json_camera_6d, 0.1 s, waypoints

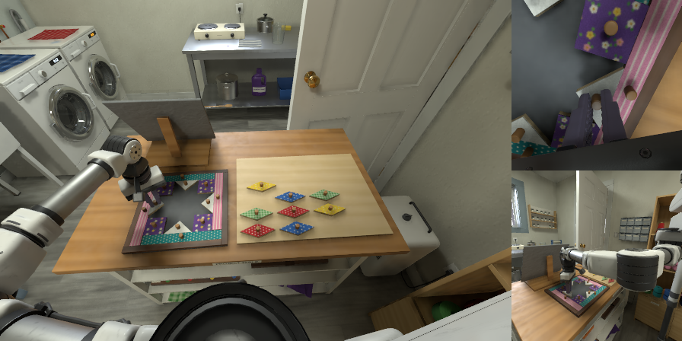R -328 101 689, 0 68 73, -82 42 -39, 11. Base. Camera 1438, 0 -68 -74
{"arm": {"position": [-0.328, 0.101, 0.689], "rotation": [0.576, 0.602, -0.553, -0.817, 0.421, -0.393], "gripper": 0.011}, "base": [0.000, 0.000, 0.000]}

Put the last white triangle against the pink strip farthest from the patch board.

{"arm": {"position": [-0.330, 0.106, 0.695], "rotation": [0.576, 0.602, -0.553, -0.817, 0.421, -0.393], "gripper": 0.000}, "base": [0.000, 0.000, 0.000]}
